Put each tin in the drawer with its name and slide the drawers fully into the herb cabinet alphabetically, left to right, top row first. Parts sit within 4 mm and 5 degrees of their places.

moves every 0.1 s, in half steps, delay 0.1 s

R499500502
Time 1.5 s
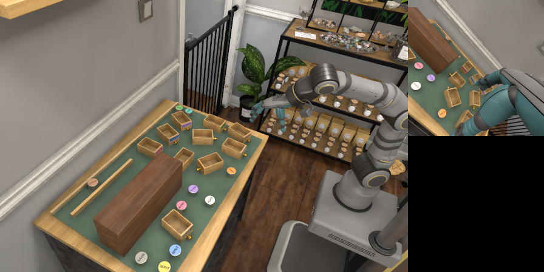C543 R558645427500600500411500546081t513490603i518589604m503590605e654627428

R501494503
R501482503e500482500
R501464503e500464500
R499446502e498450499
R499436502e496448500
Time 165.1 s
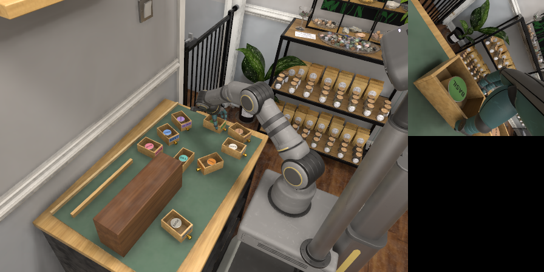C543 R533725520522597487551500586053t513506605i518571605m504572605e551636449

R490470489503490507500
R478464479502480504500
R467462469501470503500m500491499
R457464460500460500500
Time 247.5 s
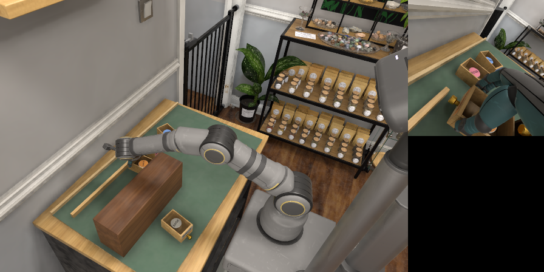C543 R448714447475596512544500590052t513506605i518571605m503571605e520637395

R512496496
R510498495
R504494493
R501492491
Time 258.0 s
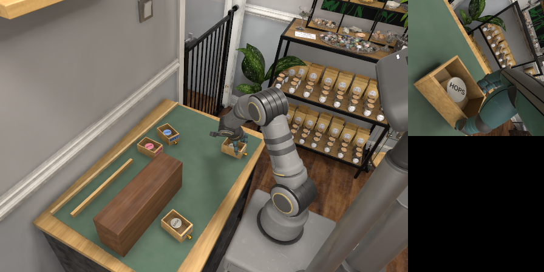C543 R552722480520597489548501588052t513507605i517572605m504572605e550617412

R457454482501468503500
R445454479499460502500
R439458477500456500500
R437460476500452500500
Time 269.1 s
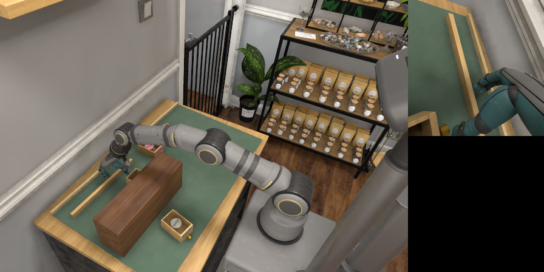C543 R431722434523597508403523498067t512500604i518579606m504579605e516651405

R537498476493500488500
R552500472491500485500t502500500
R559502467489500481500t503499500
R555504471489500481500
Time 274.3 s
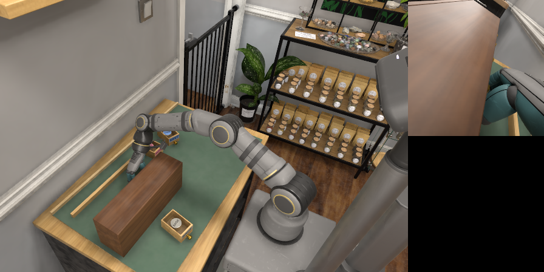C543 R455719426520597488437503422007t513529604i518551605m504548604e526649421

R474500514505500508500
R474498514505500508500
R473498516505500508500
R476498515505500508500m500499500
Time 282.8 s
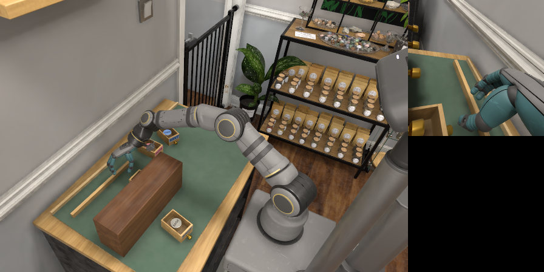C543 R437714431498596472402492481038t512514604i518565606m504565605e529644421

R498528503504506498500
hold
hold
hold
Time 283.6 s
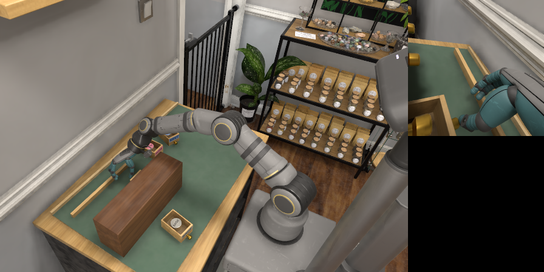C543 R441720430507595468401503486038t512514604i518565606m504565605e528644420

R547506476482498469500
R535504482486500477500
R518502490492500487500
R509500497
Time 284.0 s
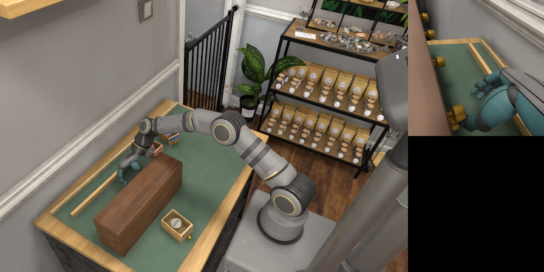C543 R448721426521589460402516485037t512515604i518565606m504565605e527644419

hold
Rt501497501
Rt502496501
R500500500t501500501i499497500m500498500
R497500505500498500500t501503500i499494500m500495500
R493500510502494501500
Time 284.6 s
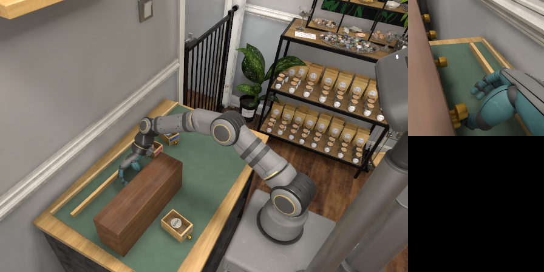C543 R448720426522589459403517484035t512517604i518564606m504564605e527644419

R498498518505484503500i500496500m500495500
R505498522507474507500t501504499i500497499m500499500
R516496527511466509500t500501500i500499500m500498500
R522496529510462511500t500502500i500497500
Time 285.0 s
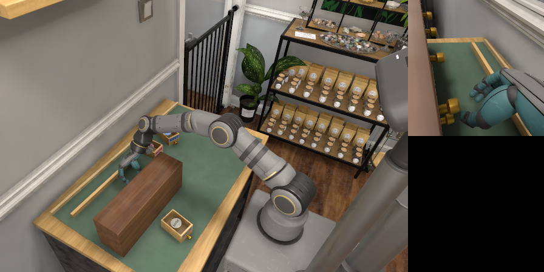C543 R448720429524590464405515475025t513521604i517558605m504559605e526648420

R526496529510460511500t500505499i500496499m500498499
R528496527508458513500t500499500i501500500m500499500
R526498526508458513500i500502500m500500501
R528496527507458514500t500497501m500501501
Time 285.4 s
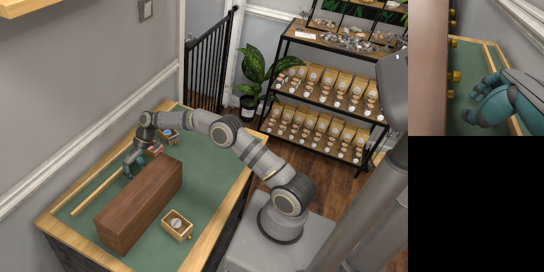C543 R453720434525594476412511453021t513523604i518556605m504557605e527650423

R528496527506458513500
R528496527506458513500
R529498526504460512500
R529498521502464511500
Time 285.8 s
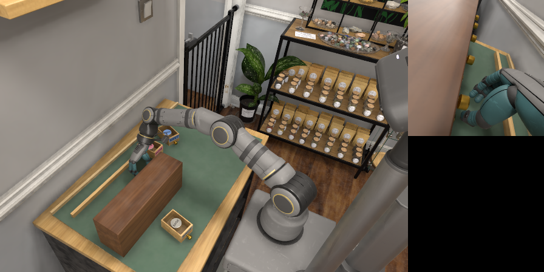C543 R457720439522597485426506433025t513520605i517558605m504558606e528653425

R531498511500474507500
R531498501499484502500
R526498493
R518500490498498496500
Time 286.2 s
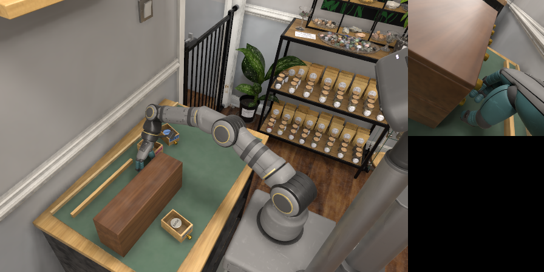C543 R462720441520597489436504423025t513521605i517558605m504558606e529652426

R512500493
hold
hold
hold
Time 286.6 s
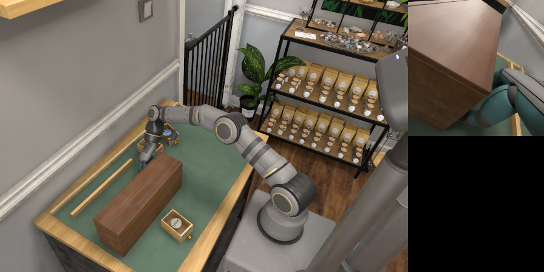C543 R464720439521597488437504422025t513521605i517558605m504558606e531650426

Rt500504500i500498500m500496500
Rt500506500i500496500m500494500
Ri500496500
Rt500505500i500495500m500494500
Rt500504500i500495500
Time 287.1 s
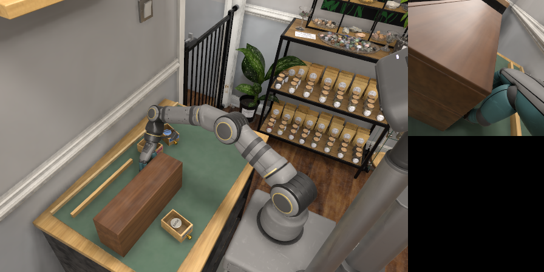C543 R464720439521597488437504422017t513525605i517555605m504554606e531650426

Rt500501500i500499500m500499500
Rt500505498i500498499m500499499
Rt501508497i500496498m500498498
R499498502t501505498i500498499m500499499
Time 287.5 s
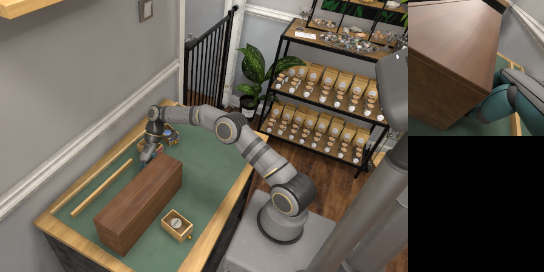C543 R464720439521597488437504422011t513528605i517552605m504550605e531650426

R495498504501500503500i500497499m500499499
R490498505m500499500
R485498509502500504500i500496499
R478498512503500507500t500504499
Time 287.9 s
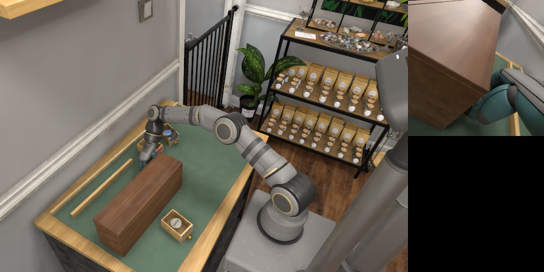C543 R463720440520597488437504422008t513529604i518552605m504549604e530651426

R473498516505500508500
R473498516505500510500
R473498516505500510500
R475498517507500512500t501505499
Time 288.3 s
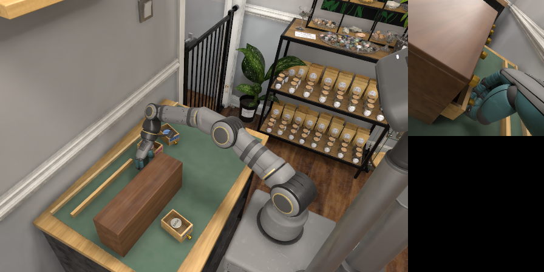C543 R459719442516598491437503422008t513529604i518552605m504548604e528655426

R477498514506500509500i500496499
R484498511505500508500i500495499
R490498505m500499500
Rt500505499
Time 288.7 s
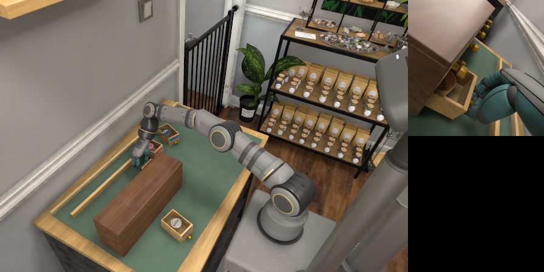C543 R455719445511599494437502422008t513530604i518552605m504548604e527658426

Rt500506498i499494498
Rt501507498m500499500
hold
Rt501505499i500495499
Rt500502500i500498500
Rt500499500i500501500m500501500
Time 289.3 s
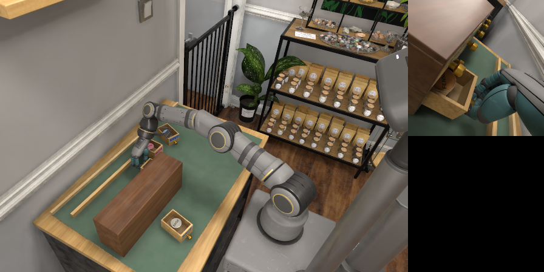C543 R454719445510599494437502422007t513530604i518552605m504547604e527659426

R502498501t500499500i500501500m500502500
Rt500498500i500502500m500503500
Rt500497500i500502500m500504500
Rt500494500i500506500m500508501
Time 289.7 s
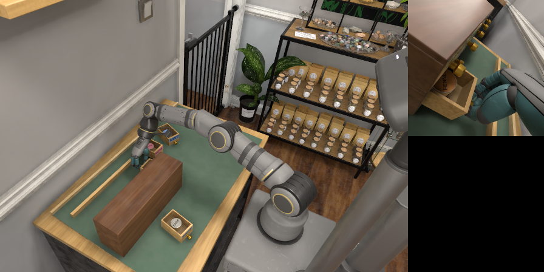C543 R455719445510599494437502422011t512528604i518554606m504549604e527659426

Rt500488500i500511500m500513501
Rt500488500m500513501
Ri500506500
hold
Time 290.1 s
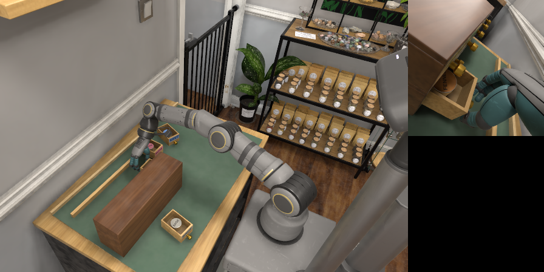C543 R455719445510599494437502422033t512517604i518564606m504562605e527659426

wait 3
R500498500
R497494501496504502500
R496488500492508505500
R490478501485518509500
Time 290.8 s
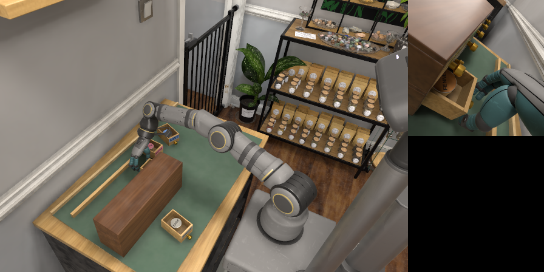C543 R454719445509599493436501423037t512514604i518564606m504564605e527659426

R487470499478528512500
R485464497474534514500
R488464497471536512500
R489464495470534509500
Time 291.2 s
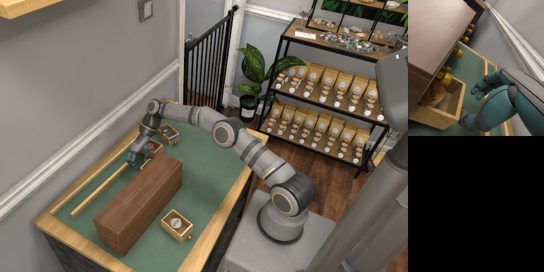C543 R452714444500598480425487435038t512514604i518564606m504564605e532653429

R494466494468534505500
R504474491469528497500
R515482488471522486500
R521498485475512476500
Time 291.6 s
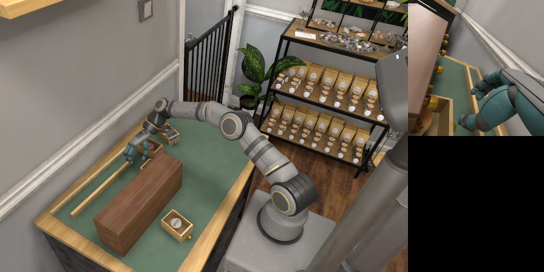C543 R451708443493593463415475454038t512514604i518564606m504564605e536650431

R524510485480504473500
R519524489487500480500
R512532493493500488500
R508532498497500493500
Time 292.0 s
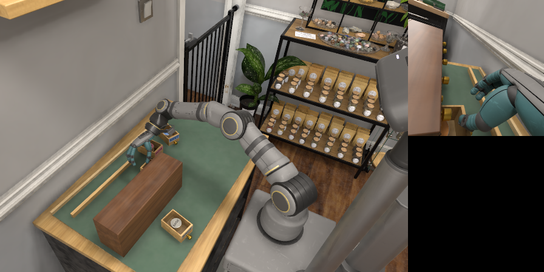C543 R455710440504588453410482460038t512514604i518564606m504564605e535652431

R507528497
R509518497498500496500e496500495
R512510493498500496500e498492496
R512502493
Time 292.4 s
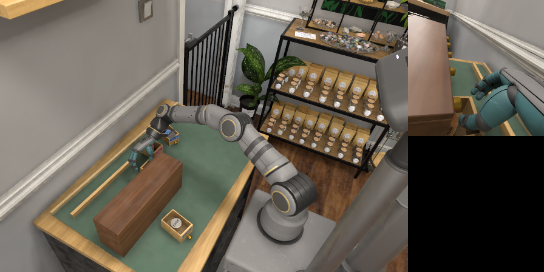C543 R456715439506587452410484460038t512514604i518564606m504564605e535653431

R510500492498500496500
hold
hold
hold
